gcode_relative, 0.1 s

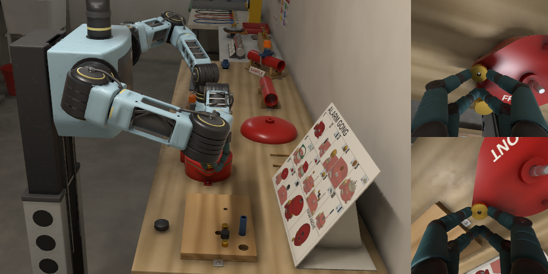R 363 35 76, 0 0 -100, 61 79 0, 19, tips 18 -17 130, 19 18 130, -19 4 130, -19 -4 130. L 328 226 77, 0 1 -100, 20 -98 -1, 19, tips 19 16 129, 19 -18 130, -19 -5 130, -19 4 131. Base. Camera 340 -1209 733, 0 91 -41, 100 2 4

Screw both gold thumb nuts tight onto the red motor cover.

T1 G91 G1 X-1.4 Y-1.3 Z0.5 A-0.1 B-0.1 C-5.8 S3.9
T2 G91 G1 X-0.3 Y2.7 Z0.0 A0.1 B0.2 C-7.8 S4.1
